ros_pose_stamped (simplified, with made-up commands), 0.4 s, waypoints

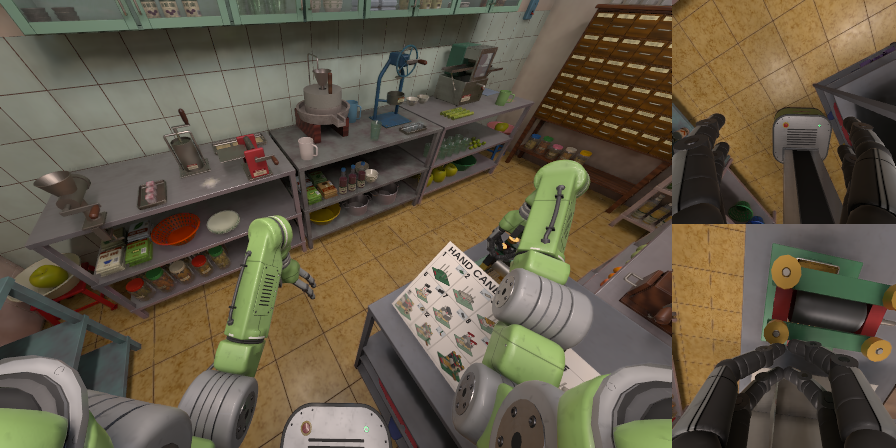R 519 -483 174, -1 0 -100, -77 -64 0, 1, tips 16 -6 145, 18 12 146, -18 6 148, -18 -7 147. L 433 149 89, 0 0 -100, 0 -100 0, 126, tips 18 74 147, 18 -74 147, -18 -74 147, -18 74 147. Base. Camera 110 2 712, 69 1 -72, 1 -100 0
right_pose: {position: {x: 0.5189, y: -0.4829, z: 0.1740}, orientation: {x: 0.906, y: -0.423, z: -0.004, w: 0.001}}
right_gripper: {position: 0.0015}
right_thumb: {thumb_x: 0.0161, thumb_y: -0.0056, thumb_z: 0.1447}
right_index: {index_x: 0.0184, index_y: 0.0119, index_z: 0.1457}
right_middle: {middle_x: -0.0184, middle_y: 0.0059, middle_z: 0.1475}
right_ring: {ring_x: -0.0184, ring_y: -0.0074, ring_z: 0.1474}
left_pose: {position: {x: 0.4334, y: 0.1493, z: 0.0885}, orientation: {x: 1.000, y: 0.000, z: 0.000, w: 0.001}}
left_gripper: {position: 0.1261}
left_thumb: {thumb_x: 0.0184, thumb_y: 0.0740, thumb_z: 0.1466}
left_index: {index_x: 0.0184, index_y: -0.0741, index_z: 0.1465}
left_middle: {middle_x: -0.0184, middle_y: -0.0741, middle_z: 0.1465}
left_ring: {ring_x: -0.0184, ring_y: 0.0741, ring_z: 0.1465}
base: {forward: 0.0000, left: 0.0000, turn_left: 0.000}

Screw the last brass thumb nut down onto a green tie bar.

right_pose: {position: {x: 0.5224, y: -0.4852, z: 0.1737}, orientation: {x: 0.907, y: -0.421, z: -0.002, w: 0.001}}
right_gripper: {position: 0.0000}
right_thumb: {thumb_x: 0.0189, thumb_y: 0.0117, thumb_z: 0.1356}
right_index: {index_x: 0.0184, index_y: -0.0156, index_z: 0.1312}
right_middle: {middle_x: -0.0184, middle_y: -0.0249, middle_z: 0.1286}
right_ring: {ring_x: -0.0184, ring_y: 0.0247, ring_z: 0.1284}
left_pose: {position: {x: 0.4345, y: 0.1489, z: 0.0879}, orientation: {x: 1.000, y: 0.000, z: 0.000, w: -0.001}}
